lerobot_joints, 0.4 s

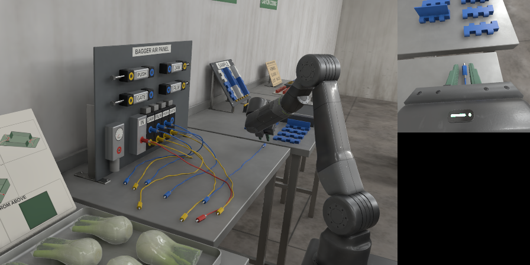R joints 34 34 89 -58 44 95, 462 -467 45, 0 -71 -71, -100 0 0, 24. Torso joints 295. Base. Camera 52 1123 538, 40 -87 -29, -90 -43 6
{"j1.pos": 33.5, "j2.pos": 34.4, "j3.pos": 89.0, "j4.pos": -57.6, "j5.pos": 44.4, "j6.pos": 95.1, "grip.pos": 22, "t1.pos": 295.0, "forward.pos": 0.0, "left.pos": 0.0, "turn_left.pos": 0.0}

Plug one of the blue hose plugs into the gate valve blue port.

{"j1.pos": 33.9, "j2.pos": 35.8, "j3.pos": 90.4, "j4.pos": -60.2, "j5.pos": 42.7, "j6.pos": 98.3, "grip.pos": 22, "t1.pos": 295.0, "forward.pos": -0.1, "left.pos": 0.0, "turn_left.pos": 0.0}
